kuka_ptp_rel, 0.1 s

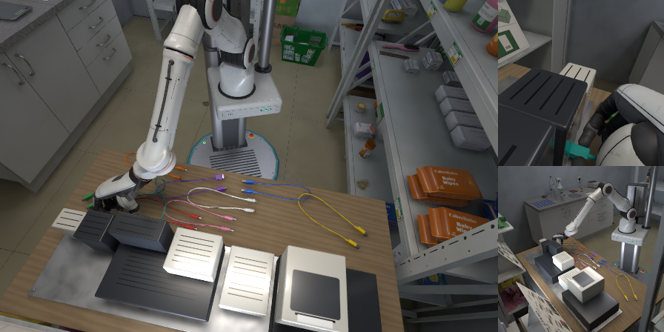R joints 35 39 98 -83 40 137, 577 -502 29, 38 -18 -91, -42 -91 1, 5, tips 24 48 154, 25 85 157, 9 64 89, -14 61 79, -31 59 72. Torso joints 507. Base. Camera 963 -202 810, -54 18 -82, 23 97 5

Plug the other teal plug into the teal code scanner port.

GRIP(9.0)
SET_thumb({thumb_x 0.0, thumb_y -1.9, thumb_z 0.0})
SET_index({index_x -0.6, index_y 3.3, index_z -0.4})
SET_middle({middle_x 0.0, middle_y -0.8, middle_z 3.6})
SET_ring({ring_x 0.2, ring_y -2.1, ring_z 2.7})
SET_little({little_x 0.2, little_y -1.0, little_z 1.9})
